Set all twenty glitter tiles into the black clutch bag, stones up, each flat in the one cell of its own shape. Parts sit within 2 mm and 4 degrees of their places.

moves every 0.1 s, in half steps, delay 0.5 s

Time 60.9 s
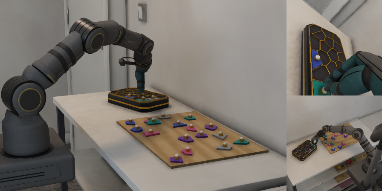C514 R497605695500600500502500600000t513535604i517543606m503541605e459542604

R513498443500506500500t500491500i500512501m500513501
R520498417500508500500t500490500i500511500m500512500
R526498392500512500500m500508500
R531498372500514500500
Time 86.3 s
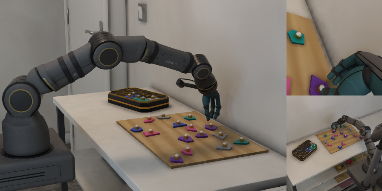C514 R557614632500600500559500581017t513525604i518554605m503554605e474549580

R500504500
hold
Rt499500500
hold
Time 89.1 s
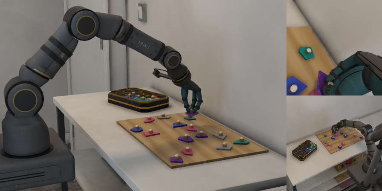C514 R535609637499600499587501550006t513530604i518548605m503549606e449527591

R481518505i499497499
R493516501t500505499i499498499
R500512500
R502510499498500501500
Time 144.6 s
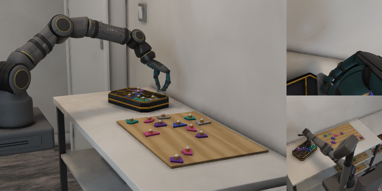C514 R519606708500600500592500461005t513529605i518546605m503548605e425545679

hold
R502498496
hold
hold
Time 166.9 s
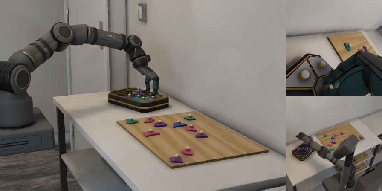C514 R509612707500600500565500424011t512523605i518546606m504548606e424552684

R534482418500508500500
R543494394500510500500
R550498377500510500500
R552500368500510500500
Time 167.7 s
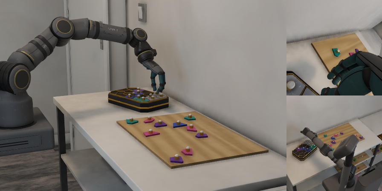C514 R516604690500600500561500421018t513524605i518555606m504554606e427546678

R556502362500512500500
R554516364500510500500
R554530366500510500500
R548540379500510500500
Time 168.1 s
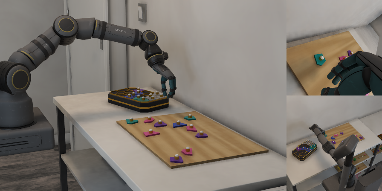C514 R525604668500600500556500417018t513525605i518555606m504554606e432545672

R543540394499508498500
R531534421499506498500
R520526445
R512516470
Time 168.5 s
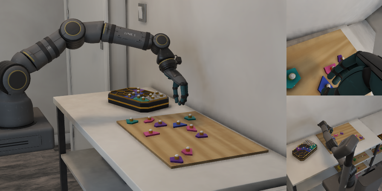C514 R534606646499600500551501414018t513525605i518555606m504554606e441549663

hold
hold
hold
hold
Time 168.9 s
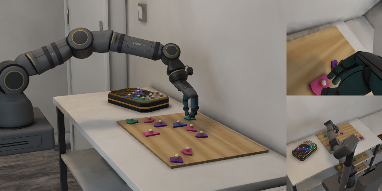C514 R540612631499600500547500412018t513525605i518555606m504554606e448555656

hold
hold
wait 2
R500512500
R500524500
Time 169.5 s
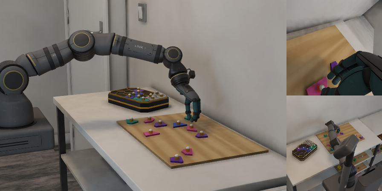C514 R541614629500600500547500412018t513525605i518555606m504554606e448556655

R500532500
R500530500
R500522500
R500514500
R500508500
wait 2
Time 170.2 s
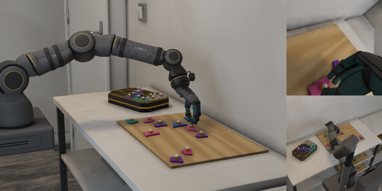C514 R541617630500600500547500412018t513525605i518555606m504554606e449558655

hold
Ri500499500
Rt500506500i500493500m500494500
hold
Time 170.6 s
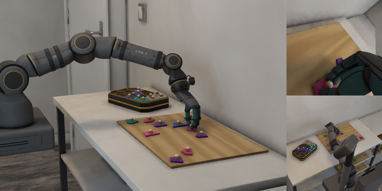C514 R541620630500600500547500412018t513525605i518555606m504554606e449558656

Rt500506500i500492500
Rt500506499i500492499m500494499
Rt500503499i500496499m500499499
Rt500507498i499495498m500498499
Rt501509497i499495498
Rt501510497i499494498m500497499
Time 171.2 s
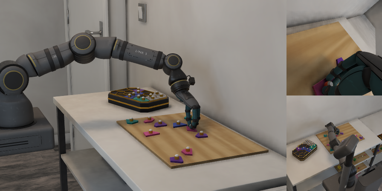C514 R541620630500600500547500412009t513529605i518550606m504549606e449558656

R500496500
R500486500
R497470503500496500500
R492454509500488500500
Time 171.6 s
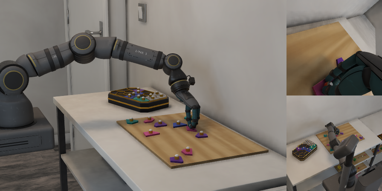C514 R541620630500600500547500412007t513529605i518548606m504549605e449558656

R485442523502472499500
R475434536500456500500
R465438549501440502500
R455450559500426500500
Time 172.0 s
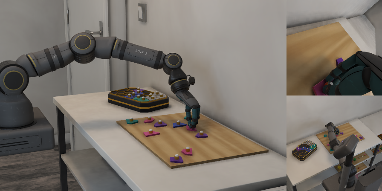C514 R541618630500600500547500412006t513530605i518548606m503548605e449557656

R452470567501418502500
R449484570500414500500
R450494571500412500500
R449498570500412500500
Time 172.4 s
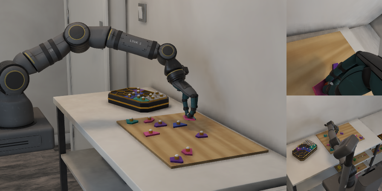C514 R537608635500600500565500424006t513530605i518548606m503548605e442545658

R450498571501412502500
R451498570501412502500
R451496570501412502500
R451498570501412502500
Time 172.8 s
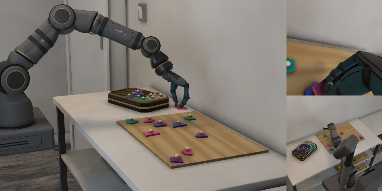C514 R529605646500600500593500462006t513530605i517548606m503548605e430531654

R451496570503412500500
R451496570503412500500
R451496570503412500500
R451498570503412500500
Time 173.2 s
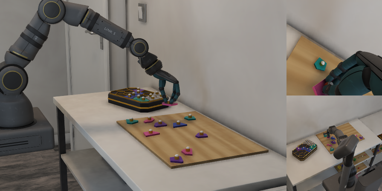C514 R521605658500600499599501511006t513530605i517548606m503548605e425524643

R451498570504412502500
R451498570504412502500
R451498570503412503500
R451500570501412502500
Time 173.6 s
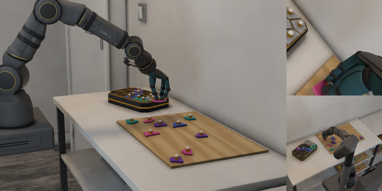C514 R512604669500600499582501558006t513530605i517548606m503548605e425523634

R451500570501412502500
R451500570501412502500t500508498i500493498
R451500570501412502500
R451500570501412502500
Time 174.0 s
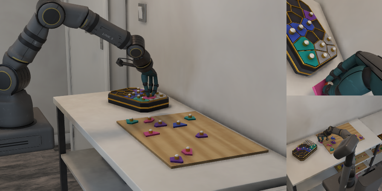C514 R504604681500600499544500590006t513530605i517548606m503548605e429526630

R451500570501412502500
R450500569501412502500
R449500570500412500500
R449498570500414500500
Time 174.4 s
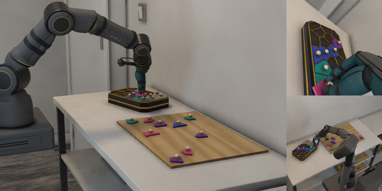C514 R496604693500600500495500600006t512529605i518548606m503548605e436532631

R453500566500418500500
R458502560500428500500
R467508548500442500500
R475514533498458501500
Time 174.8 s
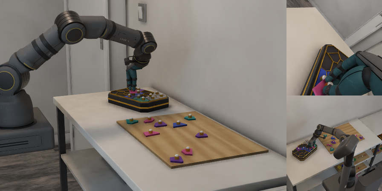C514 R489604703500600500452500588006t512529605i518547606m503548605e441538636

R484514521498472501500
hold
Rt502509497
hold
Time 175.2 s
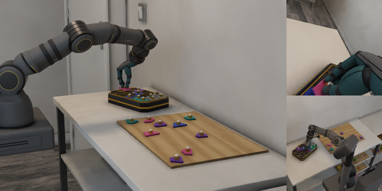C514 R481604714500600500418500558006t512529605i518547606m503548605e446547648

hold
R500500497502510499500
R499504496502516499500
R499510496500518500500
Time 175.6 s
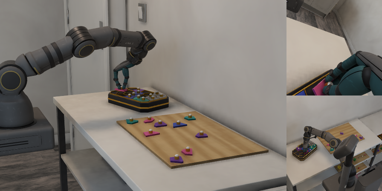C514 R478606718500600499410500544006t512529605i518547606m503548605e447553656

R497516497500514500500
R499518498
R499520498
R502518499
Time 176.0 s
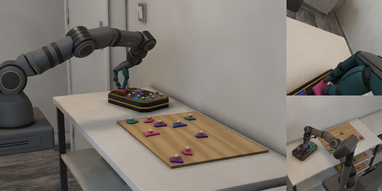C514 R478607717500600500412500547006t513530605i518547606m503548605e447552654

R502516499
R502510499
R499506498
R499504498t502507498m500498499
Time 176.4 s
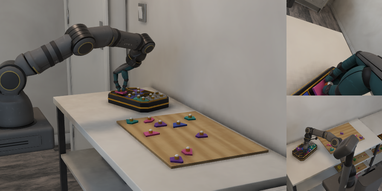C514 R478610717500600500415500553006t513530605i518547606m503548605e447551652

hold
hold
Ri499495498
hold
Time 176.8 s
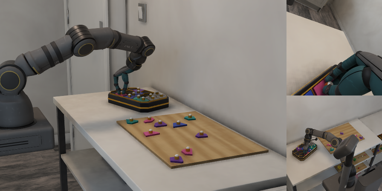C514 R478612717500600500415500553006t513530605i518547606m503548605e447551652

Rt501504499i500497499m500499500
R500498500t501500500i501500500m500499500
Rt500499500i500501500m500501500
Rt500498500i500502500m500502500
Rt500498500i500502500m500503500
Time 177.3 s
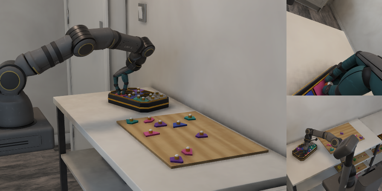C514 R478612717500600500415500553006t513529605i518547606m503548605e447551652

Rt500497500i500503500m500504500
R502490499t500496500i500508500m500504500
R502476499t500498499i499507499
R502462490500502500500i499504500
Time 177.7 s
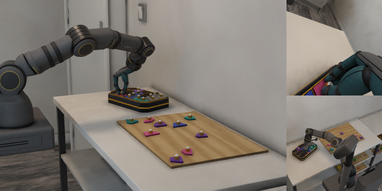C514 R478612717500600500415500553009t513527605i518548606m503549606e447551652

R502456477500508500500
R506462454500516500500i500499500
R512476429500524500500
R516488405501532502500
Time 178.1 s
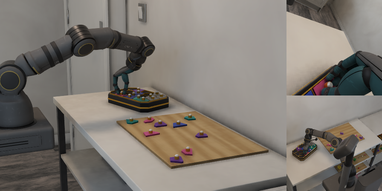C514 R478611717500600500415500553018t512524605i518554606m503553606e447551652

R519496384501540502500
R521498373500544500500
R523498366500546500500
R521500364500546500500
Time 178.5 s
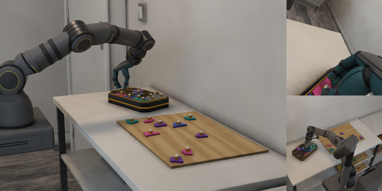C514 R479605713500600500418500557018t513524604i518555606m503554606e446547649

R521500364498548501500
R521508364498548501500
R521524364498548501500
R522536372500544500500
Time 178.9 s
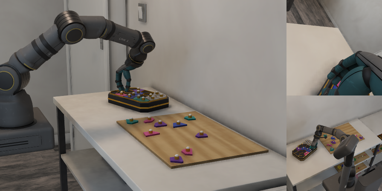C514 R482604692501600500435500576018t513524604i518554605m503554606e439536632

R518542385500538500500
R515538408500532500500
R511530434498522501500
R507522458498514501500
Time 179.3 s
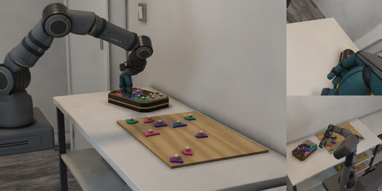C514 R486605670500600500458500591018t513524604i518554605m503554606e432530621

hold
R501506492500504500500
hold
hold
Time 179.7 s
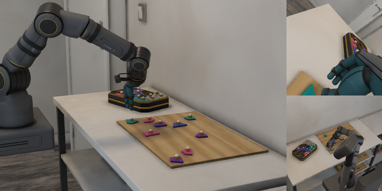C514 R489612653500600501477500597018t513524604i518554605m503554606e429531615

hold
R502512499
R502524499
R502530499
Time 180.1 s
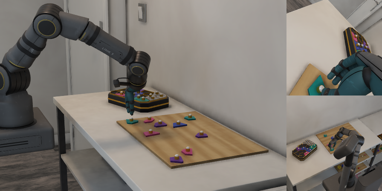C514 R489614650500600500480500598018t513524604i518554605m503554606e429531614

R502530499
R500522500
R500516500
R500510500
hold
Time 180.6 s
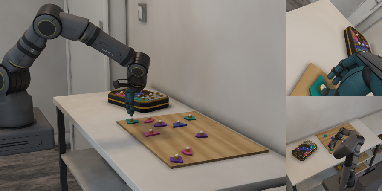C514 R489616650500600500480500598018t513524604i518554605m503554606e430532613

hold
Rt500501501i500497500m500497500
R502500499t500504501i500495500m500495500
Rt500504500i500495500m500495500
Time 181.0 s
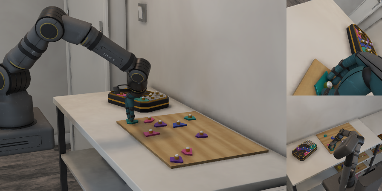C514 R489620650500600500480500598018t513524604i518554605m503554606e431533613

Rt500506500i500494500m500494500
Rt500506500i500497500m500494500
Rt500505500i500500499m500494500
Rt500504499i500497499m501499499
Rt501508497i500494498m501498498
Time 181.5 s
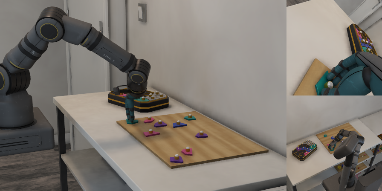C514 R489620650500600500480500598013t513525605i518551606m503551606e431533613

R500500500
R500492500t500509497i499493498m500495498
R500480503
R504462515500508500500
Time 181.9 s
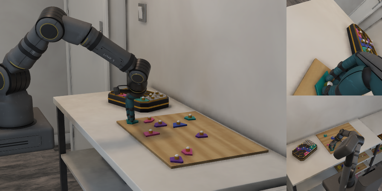C514 R489619650500600500480500598007t513528606i518549605m503546606e431533613

R508450532500518500500
R515438560500534500500
R521434586500550500500
R525444611500566500500
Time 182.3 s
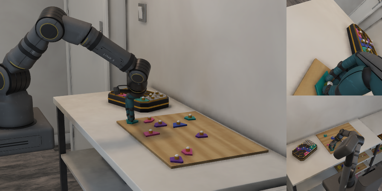C514 R489619650500600500480500598006t513529605i518548605m503547606e431533613

R529460628500576500500
R532476639502580499500
R535488642502582499500
R535496642502584499500
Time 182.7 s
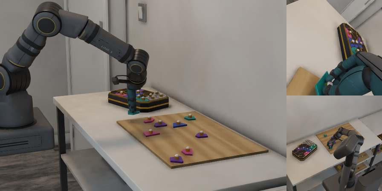C514 R491609658500600500496500600006t513529605i518548606m503546606e427528617

R535500642502584499500
R533498643502584499500
R534498640500580497500
R530498630502574496500
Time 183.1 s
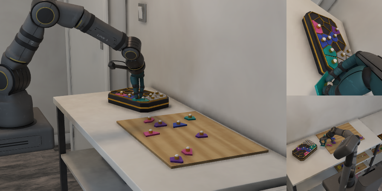C514 R496604680499600499539501592006t513529605i518548606m503546606e424523628

R526498612501564494500e487536621
R521504586501550494500
R515510560499536496500
R509512534
